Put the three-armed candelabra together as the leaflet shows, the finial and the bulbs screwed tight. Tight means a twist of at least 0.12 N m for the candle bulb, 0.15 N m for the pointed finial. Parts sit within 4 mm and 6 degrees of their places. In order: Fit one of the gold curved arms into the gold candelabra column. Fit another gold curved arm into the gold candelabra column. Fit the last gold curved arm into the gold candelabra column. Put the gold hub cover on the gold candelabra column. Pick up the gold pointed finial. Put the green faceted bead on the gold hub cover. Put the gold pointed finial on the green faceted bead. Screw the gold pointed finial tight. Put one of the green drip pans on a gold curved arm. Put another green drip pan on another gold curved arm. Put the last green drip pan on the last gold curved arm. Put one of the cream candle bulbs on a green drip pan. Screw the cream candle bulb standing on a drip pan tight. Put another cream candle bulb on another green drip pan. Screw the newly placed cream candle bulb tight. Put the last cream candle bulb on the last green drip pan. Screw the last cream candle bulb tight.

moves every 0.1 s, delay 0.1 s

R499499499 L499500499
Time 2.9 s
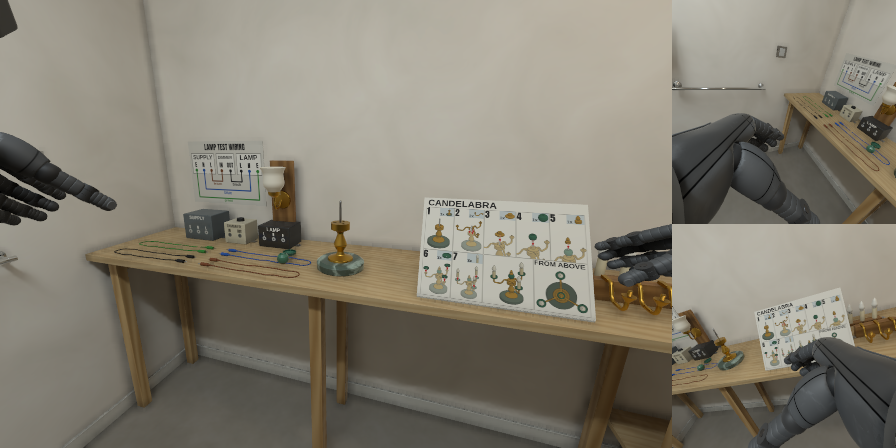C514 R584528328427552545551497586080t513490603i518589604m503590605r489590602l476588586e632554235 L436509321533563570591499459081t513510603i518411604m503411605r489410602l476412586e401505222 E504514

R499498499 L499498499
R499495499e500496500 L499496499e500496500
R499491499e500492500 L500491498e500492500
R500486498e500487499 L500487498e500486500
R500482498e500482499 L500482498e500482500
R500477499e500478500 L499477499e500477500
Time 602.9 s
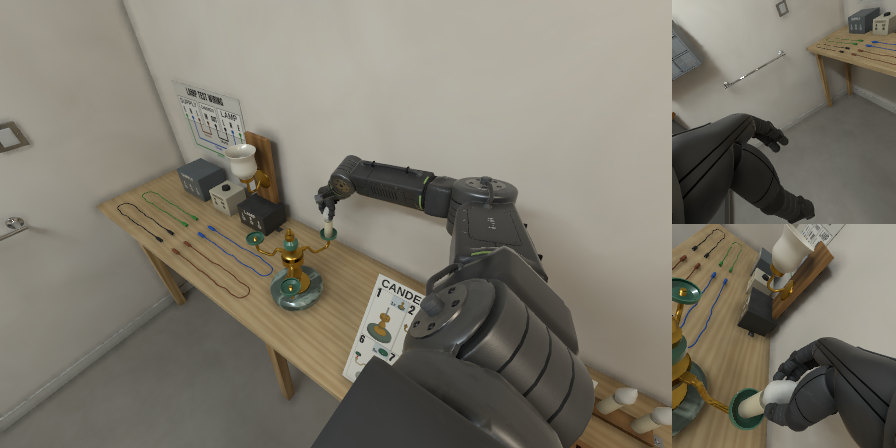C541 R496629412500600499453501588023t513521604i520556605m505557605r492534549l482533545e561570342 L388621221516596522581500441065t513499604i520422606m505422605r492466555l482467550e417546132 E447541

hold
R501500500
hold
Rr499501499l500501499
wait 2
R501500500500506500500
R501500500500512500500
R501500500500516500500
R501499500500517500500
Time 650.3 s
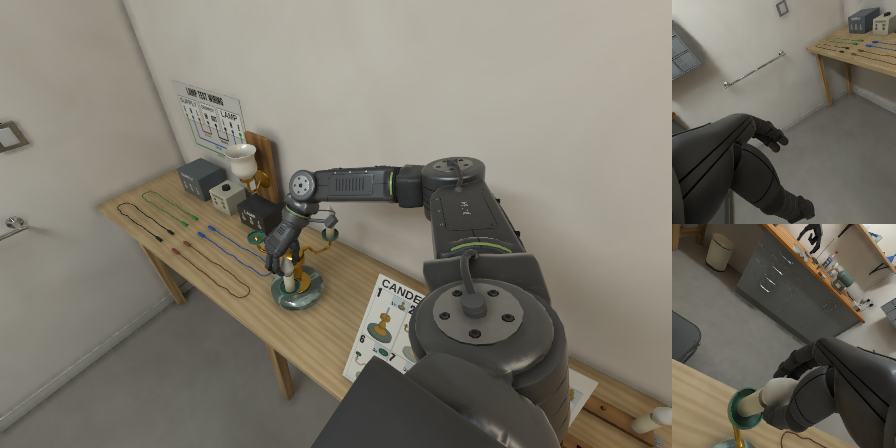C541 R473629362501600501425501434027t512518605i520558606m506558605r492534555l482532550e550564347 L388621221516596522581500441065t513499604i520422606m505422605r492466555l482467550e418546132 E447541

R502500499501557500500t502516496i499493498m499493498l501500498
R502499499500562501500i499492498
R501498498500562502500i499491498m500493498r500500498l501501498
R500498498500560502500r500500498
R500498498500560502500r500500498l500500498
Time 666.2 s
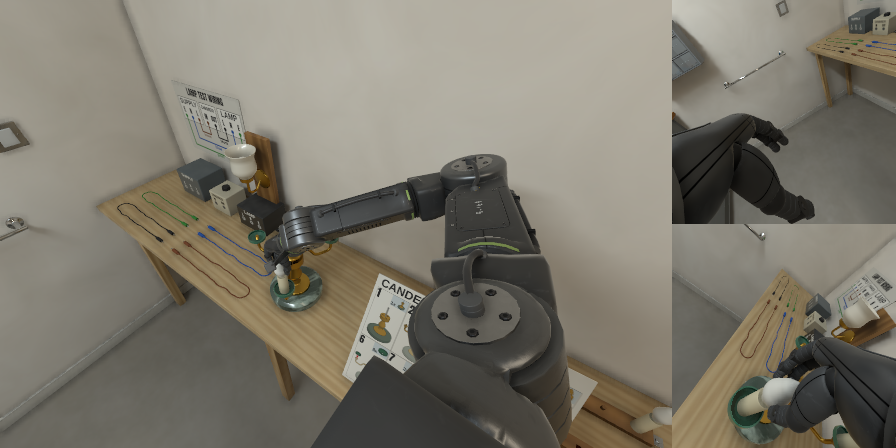C541 R469629361502600499432502574023t509521604i521557605m505556605r491536547l482535543e557562345 L388621221516596522581500441065t513499604i520422606m505422605r492466555l482467550e417546132 E447541

hold
hold
Rt516525491i496487496
R501499499501505500500
R501500499501514500500
R501499499500517501500
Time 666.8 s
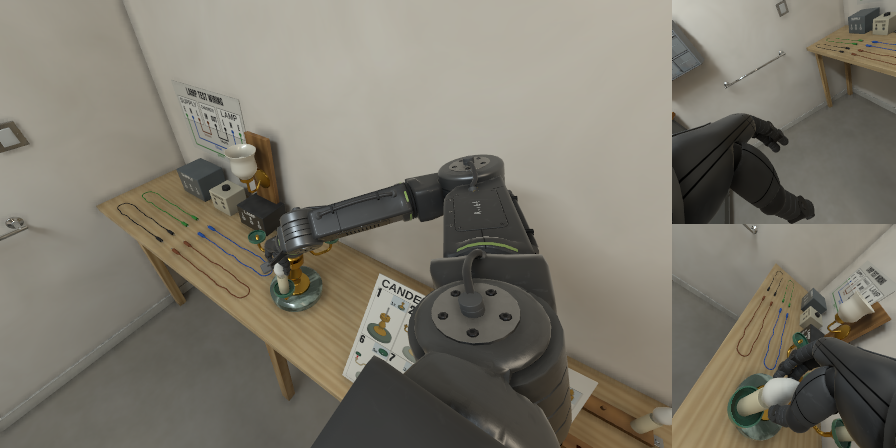C541 R469629361502600499435502576023t508521604i521557605m505556605r491536547l482535543e557562345 L388621221516596522581500441065t513499604i520422606m505422605r492466555l482467550e417546132 E447541

R499499498500514501500t515525491m500489496
hold
R498499497i498485495m500493497
hold
hold
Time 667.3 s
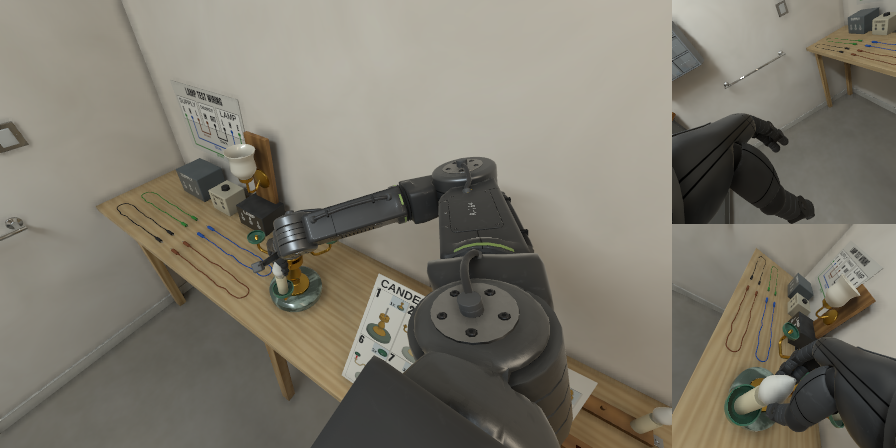C541 R470629361501600499448501585020t511522604i519558605m504552604r491536547l482535543e554564345 L388621221516596522581500441065t513499604i520422606m505422605r492466555l482467550e417546131 E447541

Rt508512497i499492498m500497499
Rt500499500i501500500m500500501
Ri500501500m500501500
Rt501498500i500501500m500501500
Rt501498500i499502500m500502500
Rt501498500i500503500m500502500
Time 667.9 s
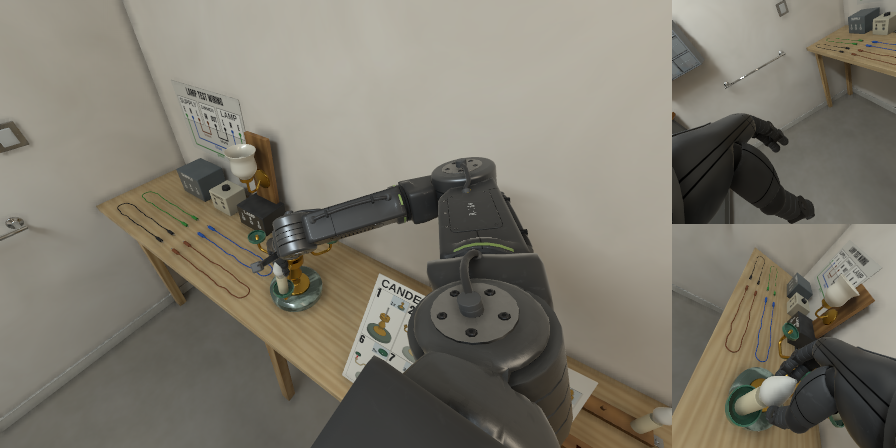C541 R470629361501600500448501586025t510519604i519560606m504554604r491536547l482535543e554564346 L388621221516596522581500441065t513499604i520422606m505422605r492466555l482467550e417547131 E447541

Rt502492500i500508500m501510500r500500502l500500502
Rt502492500m501513500r500499503l500499503
Rt502494500i501504499m501513500r500498506l500498505
Rt501498500m501505500r500499504
Ri501500500m500500501r500500503l500500503
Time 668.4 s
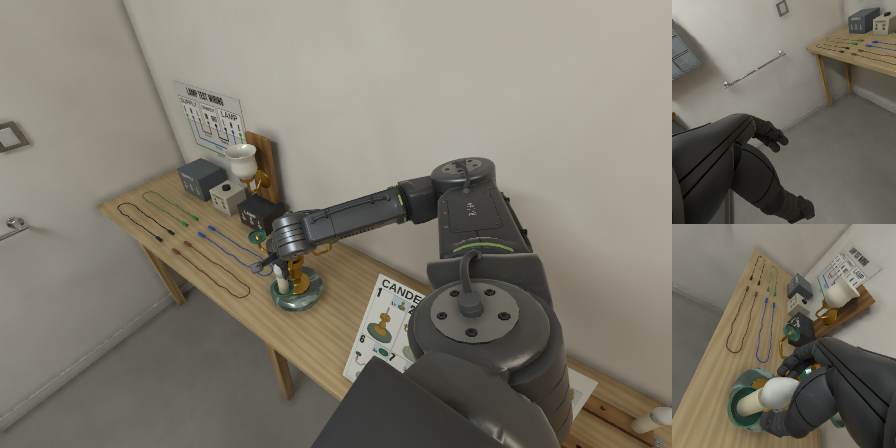C541 R469629361501600500448501586044t512511604i520567605m505569605r491534551l482533547e554564346 L388621221516596522581500441065t513499604i520422606m505422605r492466555l482467550e417546132 E447541

Rr500500502l501500501
Rl501500501
Rm500499500r500500502l501500501
Rl500500501
Rr500500501l500500501
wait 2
R501493499
R501485499
R500474500
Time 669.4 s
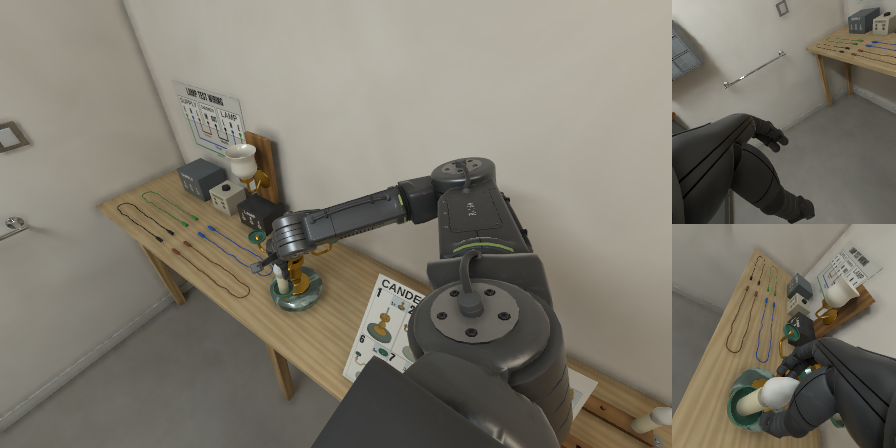C541 R469629361501600500448501586044t513511604i520568605m505567605r491534555l482533550e554564346 L388621221516596522581500441065t513499604i520422606m505422605r492466555l482467550e417546132 E447541

R500465500
R500456500
R500450499
R501449499
R501452499
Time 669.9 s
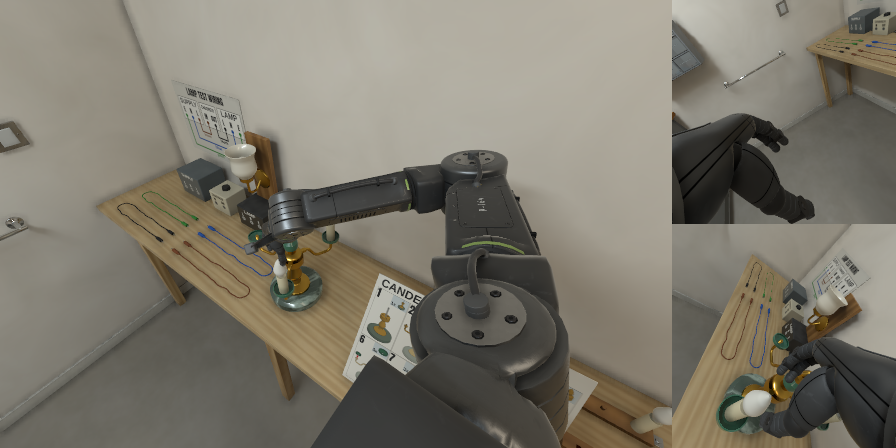C541 R469617361501600500448501586043t513511604i520568605m505567605r491534555l482533550e556560346 L388621221516596522581500441065t513499604i520422606m505422605r492466555l482467550e417546132 E447541

R500461499
R500470500
R500482500
hold
hold
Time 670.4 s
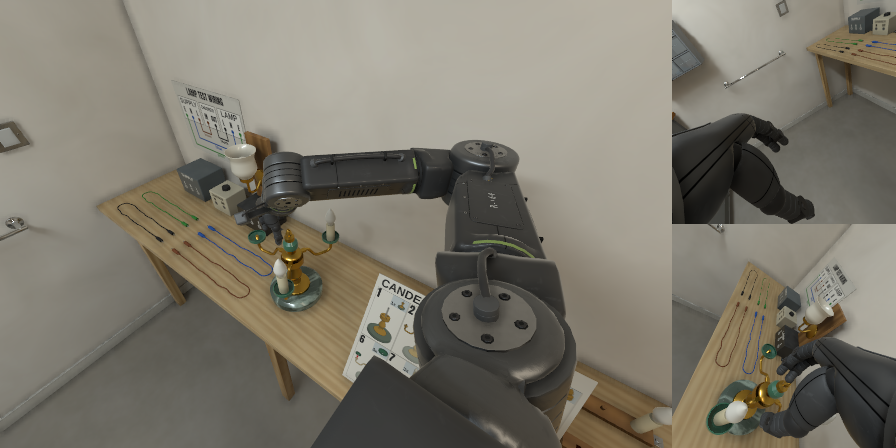C541 R469600361501600500448501586043t513511604i520568605m505567605r491534555l482533550e557556346 L388621221516596522581500441065t513499604i520422606m505422605r492466555l482467550e417546132 E447541

hold
hold
R502507499e501499500
R502515499
R502526499
R502535499
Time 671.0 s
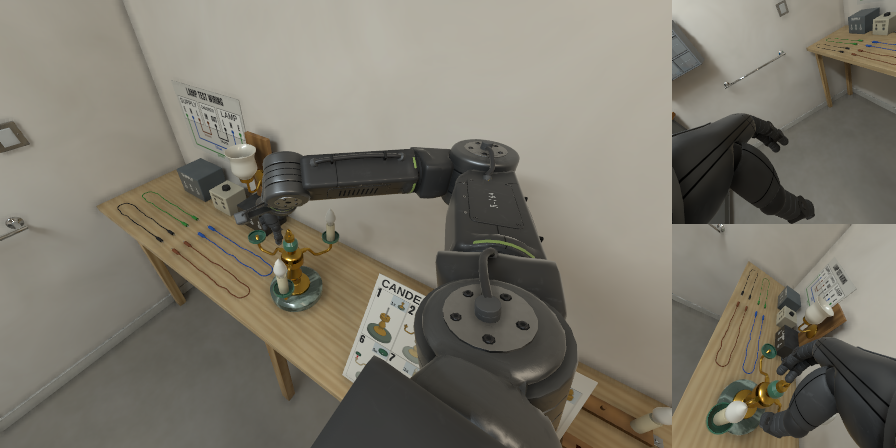C541 R469601361501600499448501586043t513511604i520568605m505567605r491534555l482533550e557556346 L388621221516596522581500441065t513499604i520422606m505422605r492466555l482467550e417547132 E447541

R501542499
R502545498
R502541498
R502535499
R501529499
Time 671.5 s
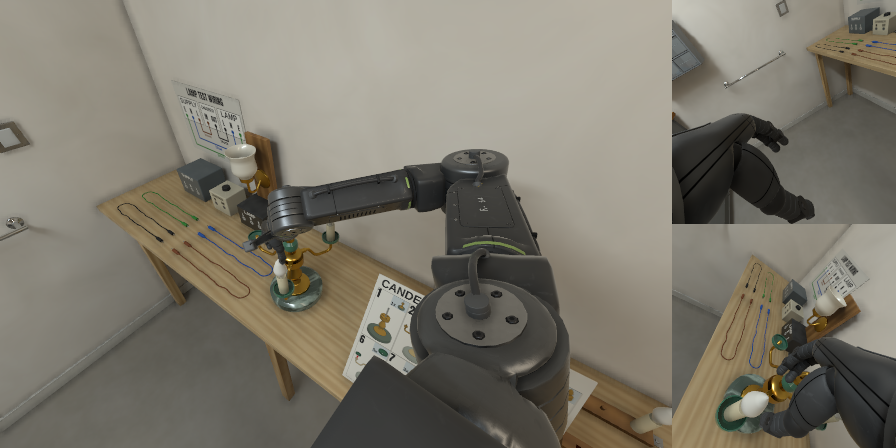C541 R469616361501600499448501586043t513511604i520568605m505567605r491534555l482533550e556560346 L388621221516596522581500441065t513499604i520422606m505422605r492466555l482467550e417547132 E447541

R501525499
R501522499
R502518499e496503501
R502512499
hold
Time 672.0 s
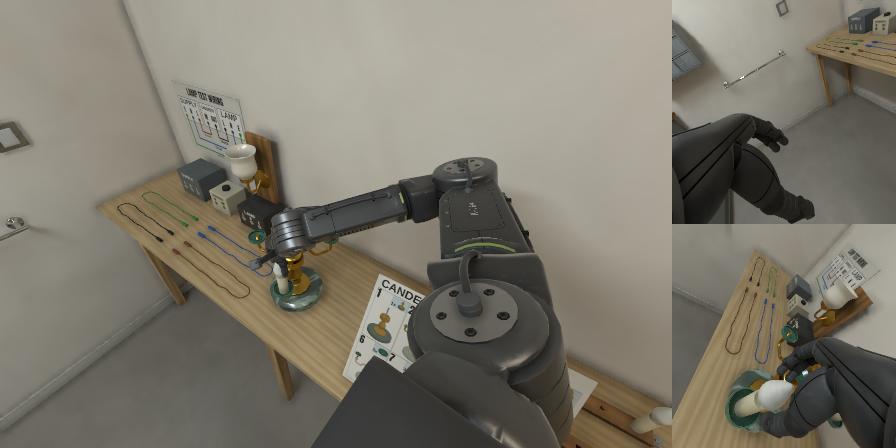C541 R469628361501600499448501586043t513511604i520568605m505567605r491534555l482533550e555564346 L388621221516596522581500441065t513499604i520422606m505422605r492466555l482467550e417547132 E447541

R501502499
hold
hold
Rt500503500i500497500m500497500
Rt500505500i500495500m500495500
Ri500495500m500495500
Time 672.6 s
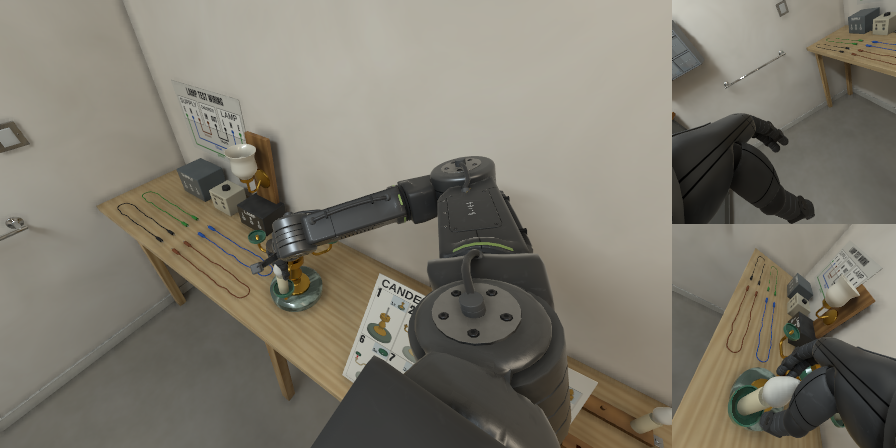C541 R469629361501600500448501586043t513512604i520567605m505567605r491534555l482533550e554563346 L388621221516596522581500441065t513499604i520422606m505422605r492466555l482467550e417546132 E447541

Rt500504500i500494500m500495500
Rt500504500i500494500m500495500
Ri500494500m500495500
Rt500503501i500499500m500495500
Rt500503501m500499500
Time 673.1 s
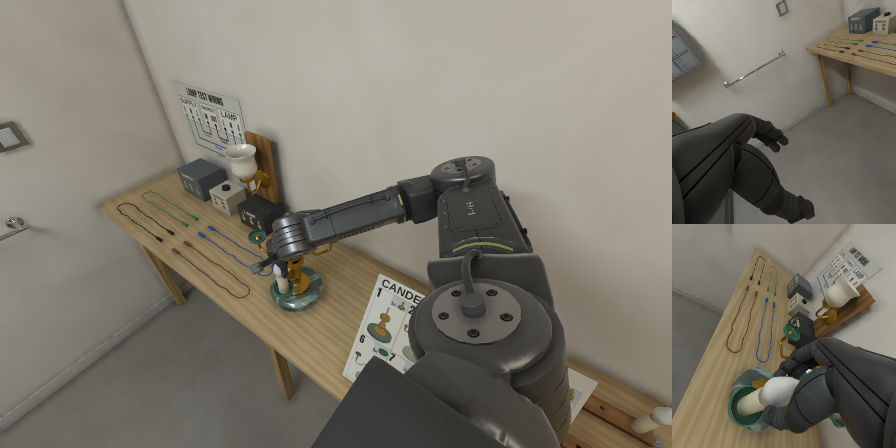C541 R469630361501600500448501586028t513518604i520559606m505559606r491534555l482533550e554563346 L388621221516596522581500441065t513499604i520422606m505422605r492466555l482467550e417546132 E447541

Rt499500500i499497499m500499499
Rt500508498i499493499m500495498l500500499
Rt501515496i499489498m500491497r500500498l500500498
Rt502520494i498487497m500488496l501500498
Rt502516495i499490497m500491497r500500498l501501498
Rt502517495i498489497m500490497r500500498l501501498
Rr500500498
Rr500500498l500500498
Rt502518495i499488497r500500498l500500498
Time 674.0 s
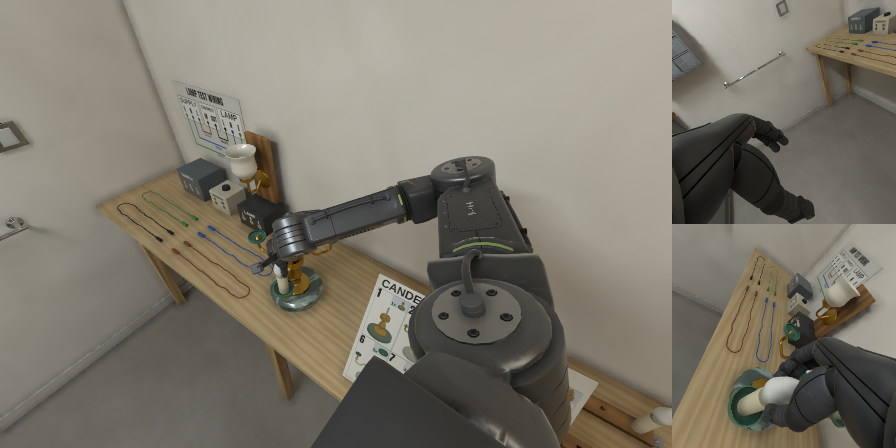C541 R470630361501600499448501586024t513520604i520557606m505556605r492534551l482534546e554563346 L388621221516596522581500441065t513499604i520422606m505422605r492466555l482467550e418546131 E447541

hold
Rt502519494r500500498l500500498
Rt502521494m499489496r500501498
Rl500501498
R502499499r500501498
R503499499
R505498499
R507498499
R508498499t502520494i497487496r500501499
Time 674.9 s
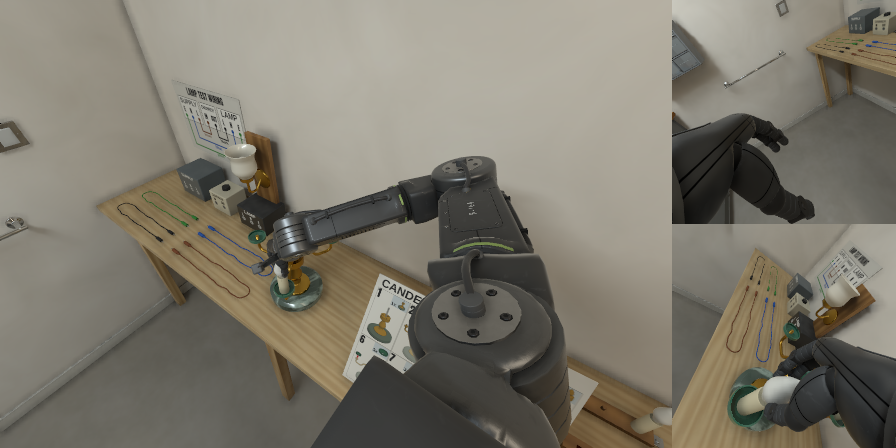C541 R470630361501600499448501586023t513521604i521557606m504556605r492535547l482535543e555563346 L388621221516596522581500441065t513499604i520422606m505422605r492466555l482467550e418546132 E447541

R508499499
hold
hold
hold
Rt500518494i497484495
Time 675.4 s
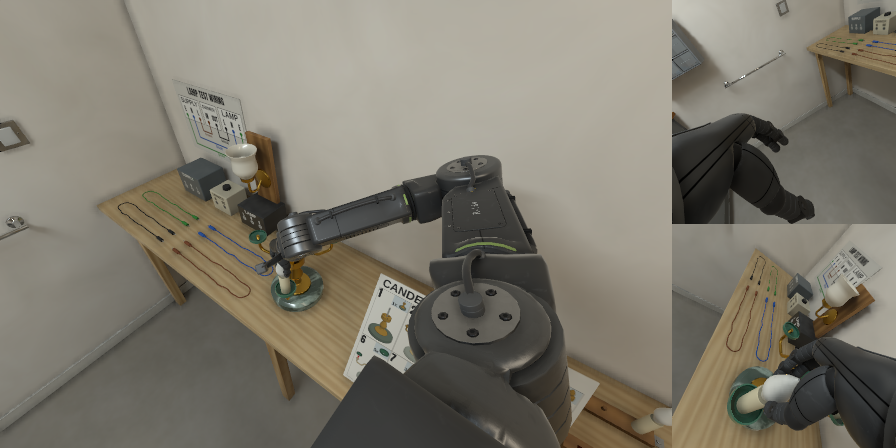C541 R472630361501600500448501585023t514522604i521559606m504556606r492536547l482535543e557563345 L389621221516596522581500441065t513499604i520422606m505422605r492466555l482467550e418546132 E447541

hold
hold
R503499500t500509498i498492498m500494498
R501499500t501500500i500501500m500499500
Rt500499500m500501500
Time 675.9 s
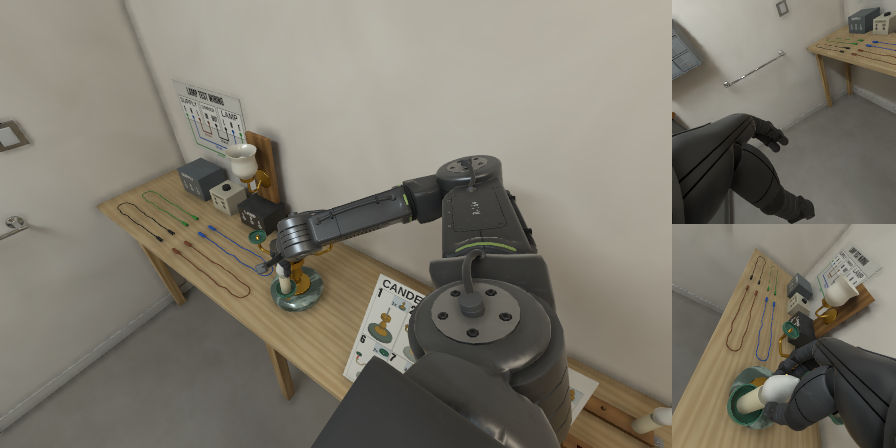C541 R472630361501600500448501585024t513521604i521559606m504557606r492536547l482535543e557563345 L388621221516596522581500441065t513499604i520422606m505422605r492466555l482467550e418546132 E447541

Rt500499500i500502500m500502500
Rt500498500i500502500m500502500
R500499499t500497500i500502500m500503500
Rt500492500i499507499m500508499r500499503l500500502
R500499499t499493500i499506499m500508499l500499503
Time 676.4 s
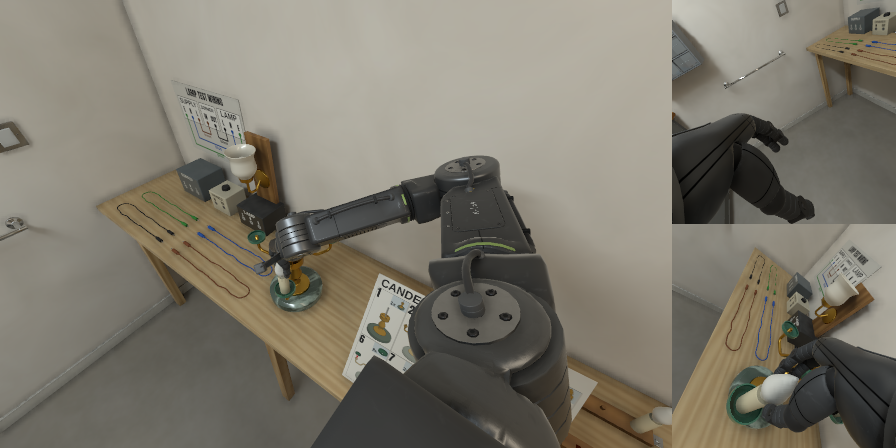C541 R471630361501600499448501586030t514518604i521563606m504560606r492536547l482535543e556563346 L388621221516596522581500441065t513499604i520422606m505422605r492466555l482467550e417546132 E447541

Ri499504499m501506499r500498506l501498505
Rr500499503l500499503
Rl500500503
Ri500499500r500500502l500500502
R501496500r500500503
R501490500r500500502
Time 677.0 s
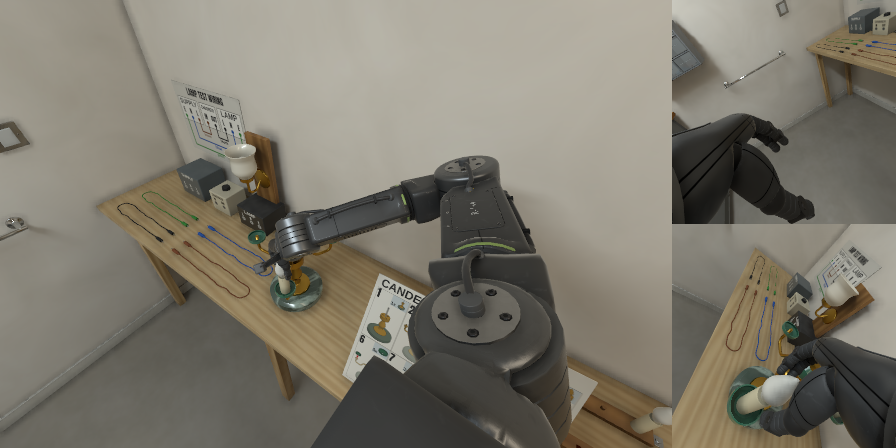C541 R471629361501600500448501586043t513512604i520567605m505567605r492534553l482533548e556563346 L388621221516596522581500441065t513499604i520422606m505422605r492466555l482467550e417546132 E447541

R501481499r500500502l500500501
R500473499
R500464499
R500456500
R500452500
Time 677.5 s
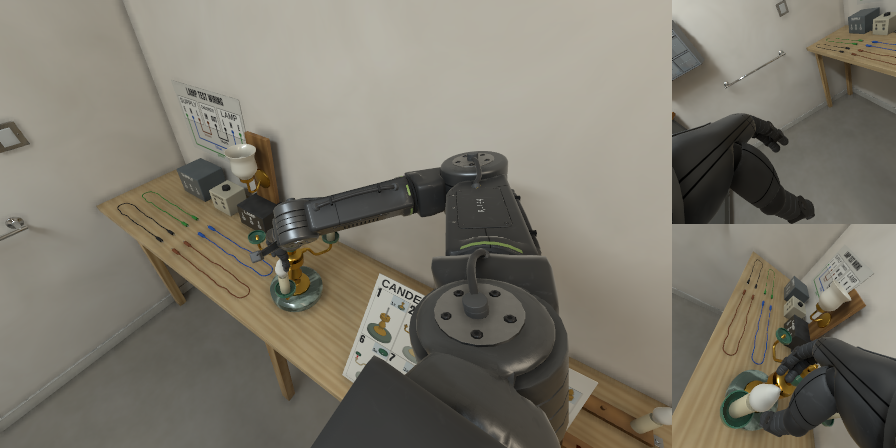C541 R471620361501600500448501586043t513512604i520567605m505568605r492534555l482533550e557561346 L388621221516596522581500441065t513499604i520422606m505422605r492466555l482467550e417546132 E447541

R500454499
R501460499
R501469499
R501478499
hold
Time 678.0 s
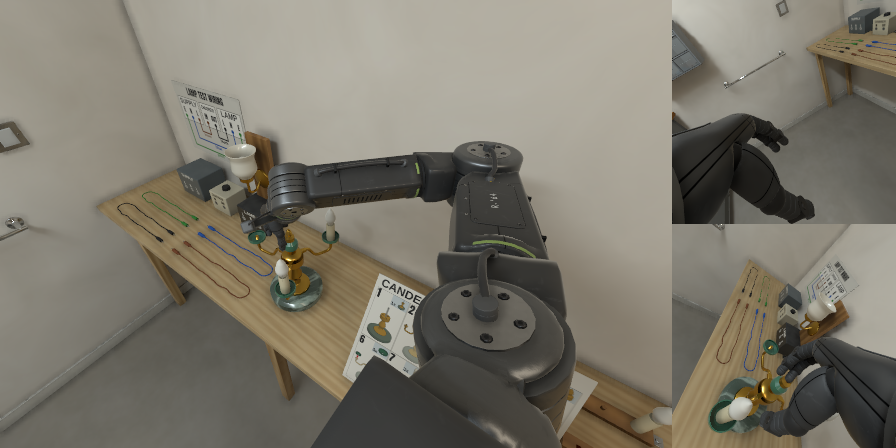C541 R471604361501600500448501586043t513512604i520567605m505568605r492534555l482533550e559557345 L388621221516596522581500441065t513499604i520422606m505422605r492466555l482467550e417546132 E447541

hold
hold
R501499500
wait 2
R500499499500499500500
R498499497
R494498495500497501500
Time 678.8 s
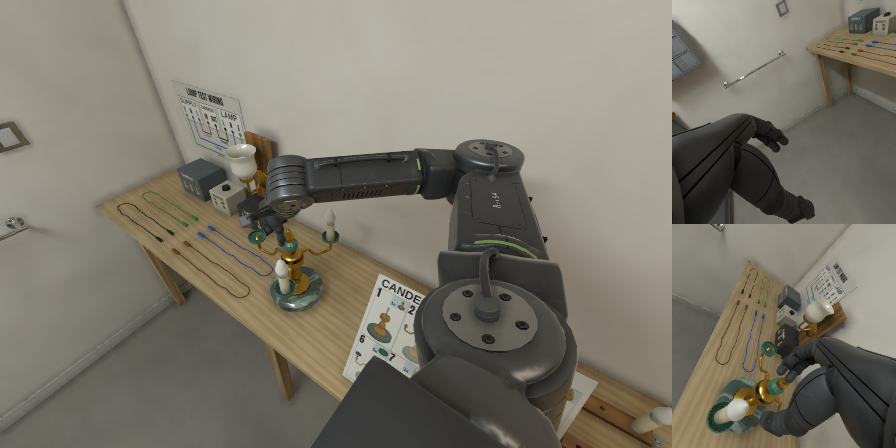C541 R470602361501600499448501586043t513512604i520567605m505568605r492534555l482533550e559556345 L388621221516596522581500441065t513499604i520422606m505422605r492466555l482467550e417546132 E447541

R490496493500496502500
R486495490499494503500e493508502
R483494487498492504500e491512502
R480493485498491505500e490517502
R479492484497491507500e490519501
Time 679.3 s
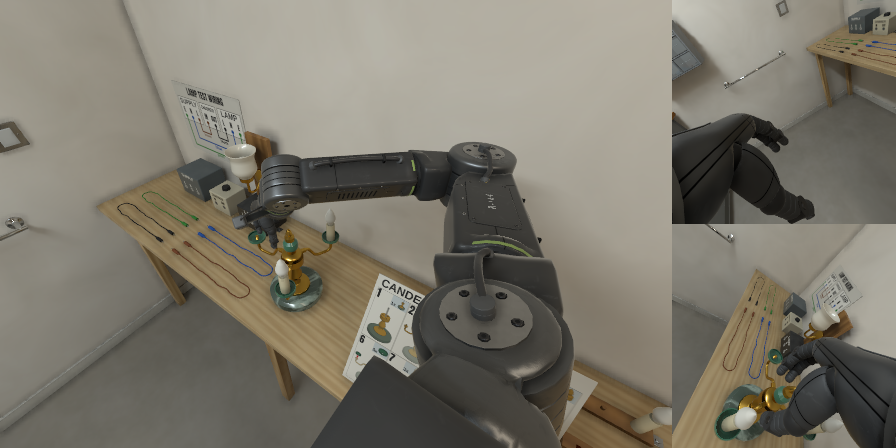C541 R466601358499600499443501582043t513512604i520567605m505568605r492534555l482533550e556558346 L388621221516596522581500441065t513499604i520422606m505422605r492466555l482467550e417547132 E447541

R478491483497491508500e490523500
R479491483496491510500e491527498
R481490484495491511500e493532495
R486490487494492512500e496536492
R492491493493495513500e500540488
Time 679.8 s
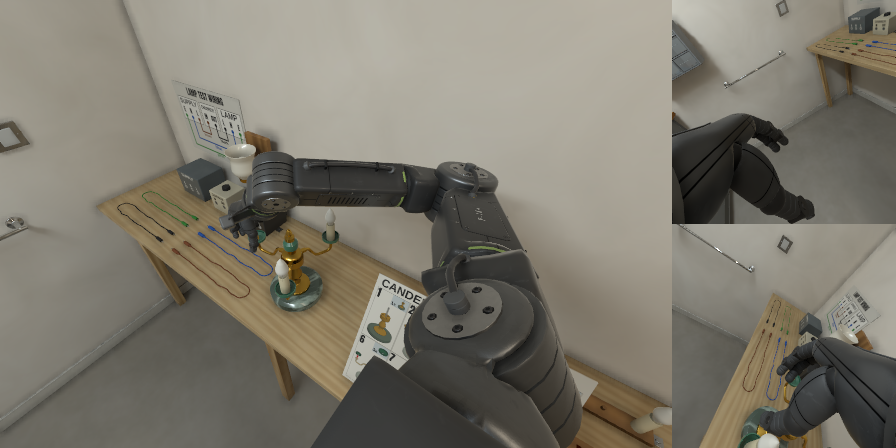C541 R458597352490599494434498575043t513512604i520567605m505568605r492534555l482533550e553567346 L388621221516596522581500441065t513499604i520422606m505422605r492466555l482467550e418546132 E447541

R500492500493498513500e505542484
R509494508494501513500e510543479
R520496516494504513500e516543474
R532500524495508512500e523542468
R545504531496512511500e528539464
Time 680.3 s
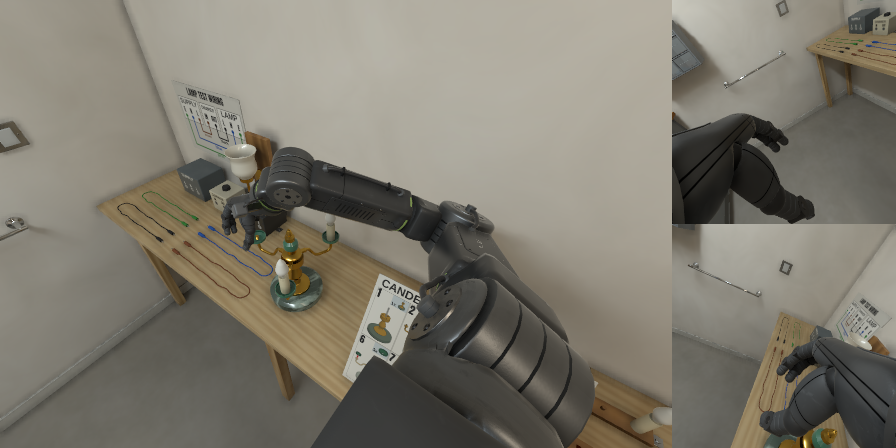C541 R456594351471594483431492572043t513512604i520567605m505568605r492534555l482533550e555584339 L388621221516596522581500441065t513499604i520422606m505422605r492466555l482467550e418546132 E447541

R559507537497515508500e533534459
R573510540499518505500e538528456
R585511540501520502500e542520453
R596512538503521499500e544512451
R604509534505522496500e545503450
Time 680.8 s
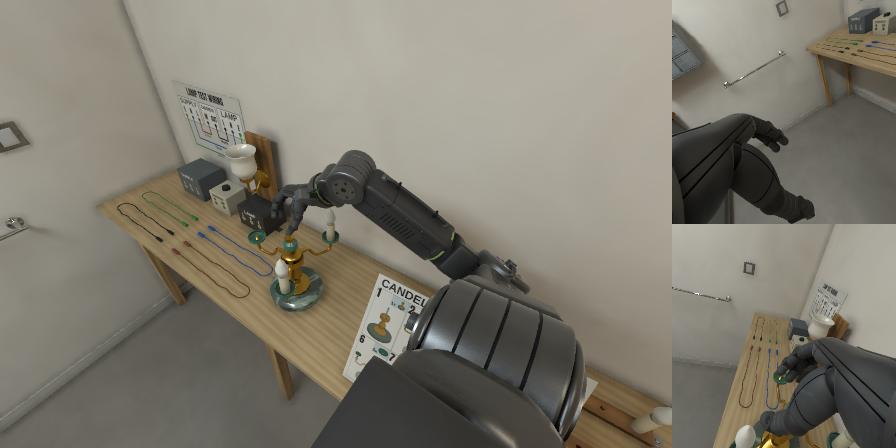C541 R478596366457589486448488584043t513512604i520567605m505568605r492534555l482533550e569597323 L388621221516596522581500441065t513499604i520422606m505422605r492466555l482467550e417546132 E447541

R610504528506522492500e545495450
R612498521507522489500e543488452
R610492515508521487500e541482454
R605486508508519486500e537478457
R597480503508517486500e533475460
